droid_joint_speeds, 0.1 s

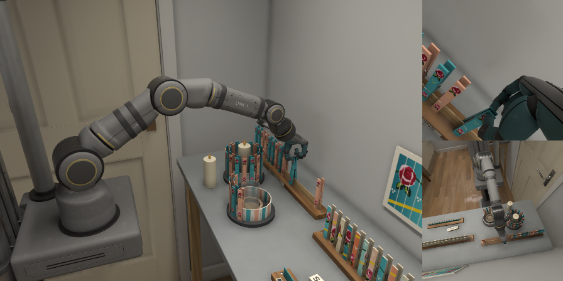R joints -10 54 -8 59 3 30 5, 692 72 106, 0 0 -100, 100 0 0, 1, tips 15 29 90, 15 48 91, 5 37 55. Torso joints 586. Base. Camera 155 -752 634, 27 86 -43, 95 -31 -2

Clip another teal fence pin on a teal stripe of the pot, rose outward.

[0.00, -0.09, 0.00, -0.03, 0.00, 0.12, -0.01, 1.00, 0.000, 0.000, 0.000, 0.000, 0.000, 0.000, 0.000, 0.000, 0.000, 0.000, 0.000, 0.000, 0.00]
